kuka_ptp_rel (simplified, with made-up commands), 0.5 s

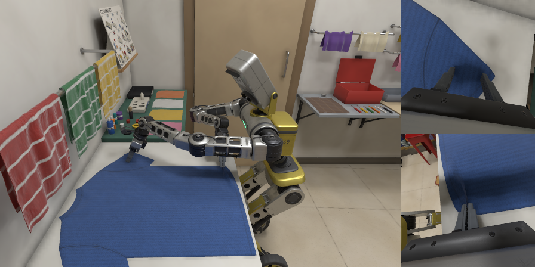R joints 73 17 -81 136 64 -70 28, 223 97 797, 1 62 -78, 100 -2 0, 2. L joints 87 -5 -76 34 60 -74 39, 679 12 803, 47 -1 -88, -2 -100 0, 60. Torso joints 218. Base. Camera 398 1110 1526, -6 -88 -48, -100 5 2

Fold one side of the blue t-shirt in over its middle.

R: GRIP(0.3)
L: PTP_REL {A1 -0.22, A2 -0.88, A3 0.06, A4 -1.87, A5 -0.07, A6 0.81, A7 -0.80}
